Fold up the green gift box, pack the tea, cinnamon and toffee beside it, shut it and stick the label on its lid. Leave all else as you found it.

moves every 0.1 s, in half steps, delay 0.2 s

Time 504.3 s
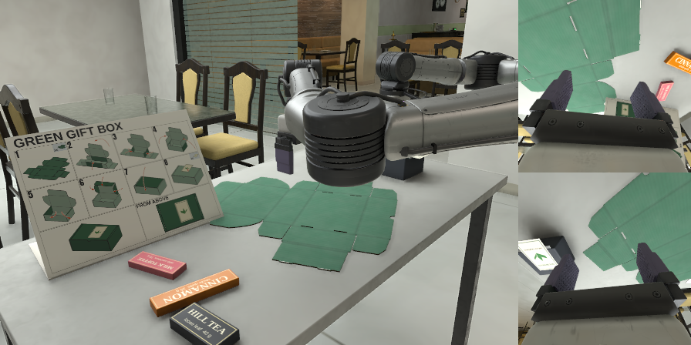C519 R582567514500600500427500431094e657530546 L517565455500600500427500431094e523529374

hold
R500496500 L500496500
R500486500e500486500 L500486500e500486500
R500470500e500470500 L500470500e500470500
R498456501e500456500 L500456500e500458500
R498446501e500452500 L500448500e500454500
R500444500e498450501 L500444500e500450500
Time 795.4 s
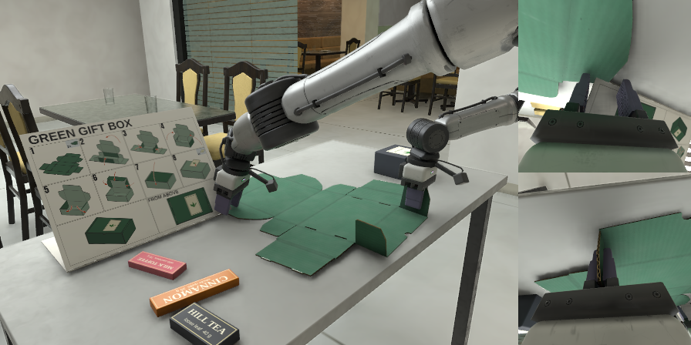C519 R591604485492600500435495424002e673537496 L472605492474596512458500409045e505529415

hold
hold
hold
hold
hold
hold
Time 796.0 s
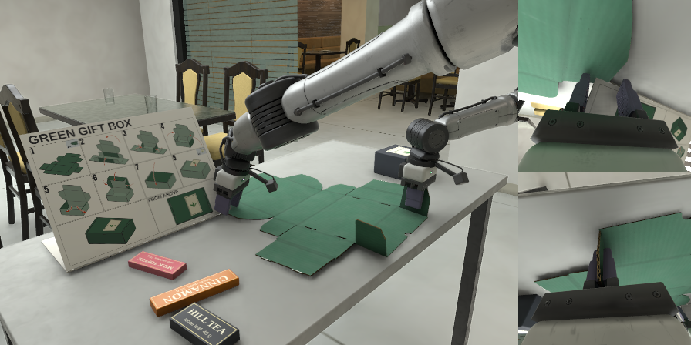C519 R591604485492600500435495424002e673537496 L472605493474596512458500409045e505529415

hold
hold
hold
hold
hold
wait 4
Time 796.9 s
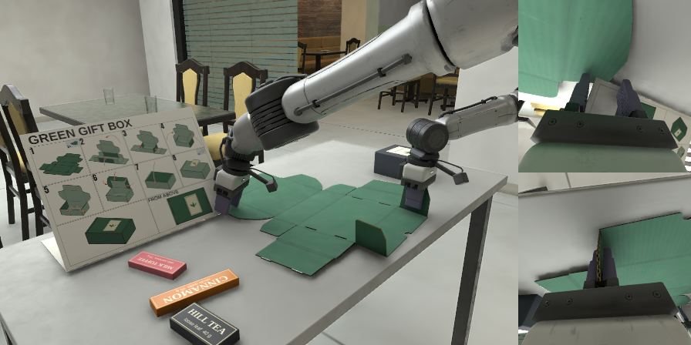C519 R591604485492600500435495424002e673537496 L472605492474596512458500409045e505529415

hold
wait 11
R538510508500504483500
R539510514
R541510518502504484500
R541512518502504484500
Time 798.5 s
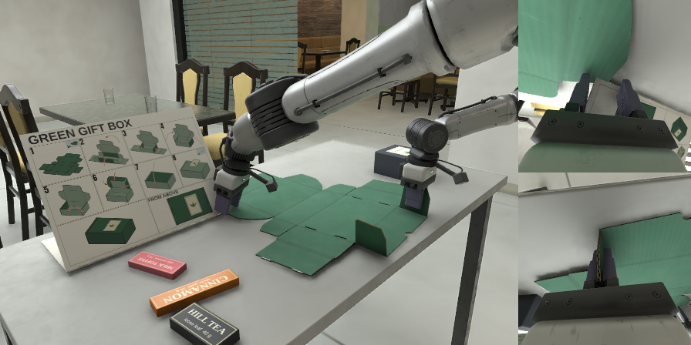C519 R591604486493600499435495424002e673537496 L472605493474596512458500409045e505529415

R543512519
R543510519
R543510516503506482500
hold
hold
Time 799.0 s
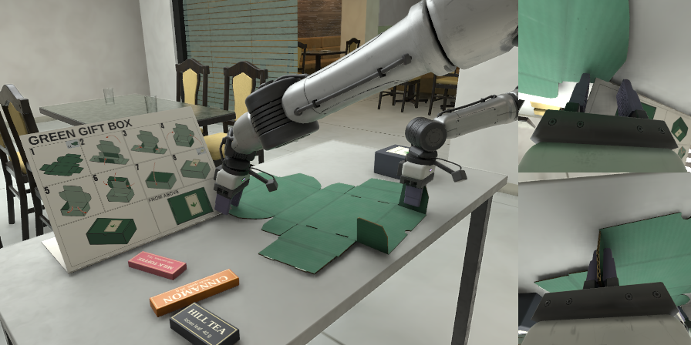C519 R592604489492600499437494423002e674536497 L472605493474596512458500409045e505529415

hold
hold
hold
hold
hold
hold
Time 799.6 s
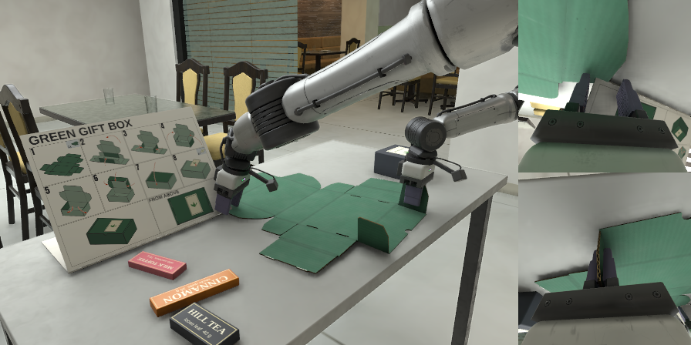C519 R592604489492600499437495422002e674536497 L472605493474596512458500409045e505529415

hold
hold
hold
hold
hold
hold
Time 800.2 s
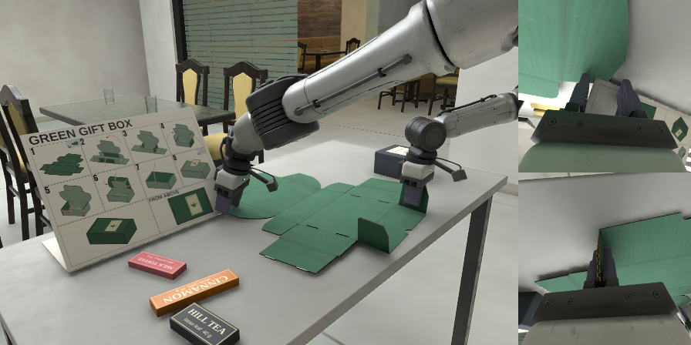C519 R592604489493600499437495422002e674536497 L472605493474596512458500409045e505529415

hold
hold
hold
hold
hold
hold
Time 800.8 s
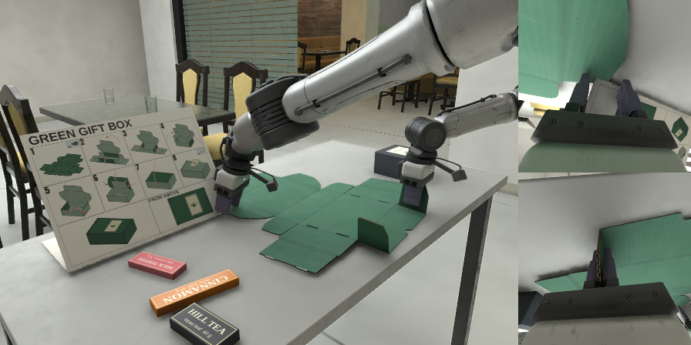C519 R592604489493600500437495422002e674536497 L472605493474596512458500409045e505529415

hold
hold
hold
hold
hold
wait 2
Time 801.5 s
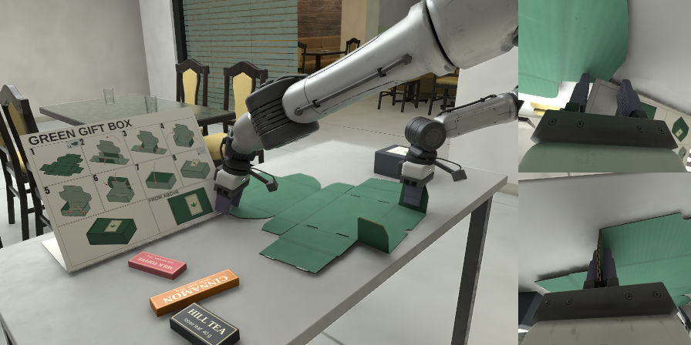C519 R592604489493600499437495422002e674536497 L472605493474596512458500409045e505529415

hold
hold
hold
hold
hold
